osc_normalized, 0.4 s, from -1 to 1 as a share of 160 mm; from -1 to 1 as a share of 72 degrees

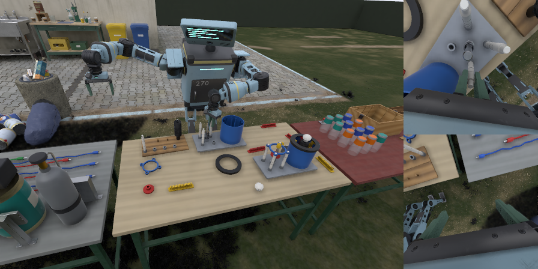R 223 -709 329, 0 0 -100, 0 -100 0, 110. L 382 -47 129, 0 -1 -100, -88 -48 0, 15. Base. Camera 1400 -396 833, -77 22 -59, 24 97 4

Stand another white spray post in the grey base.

[0.000, 0.000, 0.000, 0.000, 0.000, 0.000, -1.00, 0.000, -0.002, -0.017, 0.000, 0.000, 0.000, 0.82, 0.000, 0.000, 0.000]
